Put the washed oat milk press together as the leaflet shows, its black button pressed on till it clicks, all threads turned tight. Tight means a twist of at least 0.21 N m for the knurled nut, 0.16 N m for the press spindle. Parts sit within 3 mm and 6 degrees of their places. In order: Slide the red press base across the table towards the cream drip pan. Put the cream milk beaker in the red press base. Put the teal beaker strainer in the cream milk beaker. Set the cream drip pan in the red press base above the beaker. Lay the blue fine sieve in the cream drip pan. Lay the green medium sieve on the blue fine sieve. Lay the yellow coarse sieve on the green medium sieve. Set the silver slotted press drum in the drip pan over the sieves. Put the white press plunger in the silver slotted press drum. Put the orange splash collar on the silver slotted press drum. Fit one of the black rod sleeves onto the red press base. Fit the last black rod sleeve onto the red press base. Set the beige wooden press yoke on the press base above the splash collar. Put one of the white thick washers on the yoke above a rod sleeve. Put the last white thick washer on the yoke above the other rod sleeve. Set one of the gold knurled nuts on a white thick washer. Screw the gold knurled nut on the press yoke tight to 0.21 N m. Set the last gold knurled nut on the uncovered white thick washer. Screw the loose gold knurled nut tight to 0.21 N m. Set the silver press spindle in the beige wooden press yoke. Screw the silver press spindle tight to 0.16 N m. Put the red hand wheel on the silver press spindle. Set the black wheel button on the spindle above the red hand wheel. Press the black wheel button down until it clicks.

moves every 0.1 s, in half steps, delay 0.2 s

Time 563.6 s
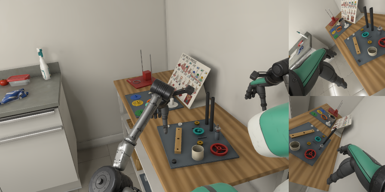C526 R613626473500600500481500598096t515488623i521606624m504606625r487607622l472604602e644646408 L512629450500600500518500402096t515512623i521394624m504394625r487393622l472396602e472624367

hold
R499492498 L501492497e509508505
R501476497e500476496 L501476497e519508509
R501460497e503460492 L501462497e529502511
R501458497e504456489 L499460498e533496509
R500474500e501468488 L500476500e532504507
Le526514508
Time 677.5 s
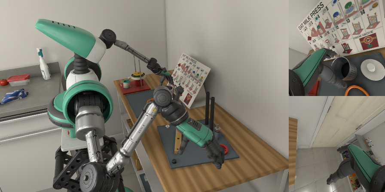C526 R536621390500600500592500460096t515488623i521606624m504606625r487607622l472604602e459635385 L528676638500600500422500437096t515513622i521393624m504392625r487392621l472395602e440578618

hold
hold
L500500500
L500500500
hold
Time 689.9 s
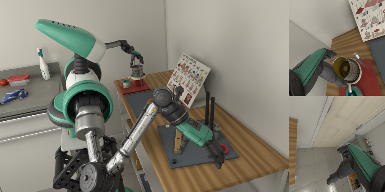C526 R536621390500600500592500460096t515488623i521606624m504606625r487607622l472604602e459635385 L476654709499600501422500437096t516511623i521395624m504395625r487394622l472396603e404599630

L506448484t499495501i500506501m500507500r500506500l500505503
L510420469500498500500t499490501i500510501m500512500r500511500l500507504
L515406456498496501500t500489501i500513500m500512500r500511500l500505503
L524402443t500487500i500512500m500512500r500511500l501505502
L533414432498498501500t500489500i500511500m500512500r500511500l501508503
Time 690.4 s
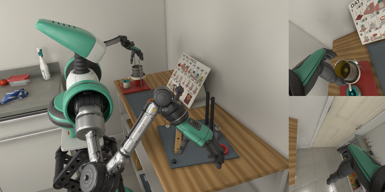C526 R536621390500600500592500460096t515488623i521606624m504606625r487607622l472604602e459635385 L478643704500600501423500436086t515504624i521403626m504403625r487402622l472402605e401600629

L545446420500498500500t500488500i500512500m500512500r500511500l500509503
L555480413500498500500t500488500i500512500m500512500r500511500l500509502
L560516411498498501500t500489500i500506500m500505500r500511500l500511501
L561540412498498501500t500492500i500505500m500505500r500505500l500511500
L560556415498498501500t500498500m500503500r500505500l500504500
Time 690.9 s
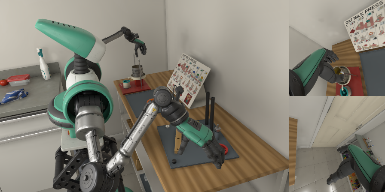C526 R536621390500600500592500460096t515488623i521606624m504606625r487607622l472604602e459635385 L489628685500600501425501434050t515487625i521422625m504421625r487418622l473414609e398600629

L559558418499498498500t500502500i500501500m500501500l500504500
L559560418499498498500t500496499i500504499m500502499
L558560416499498498500t500499500i500501500m500501500l500501500
L557558414499498498500t500495500i500503500m500502500l500501500
L555558415499496498500t501489498i500506499m500504499e553460495
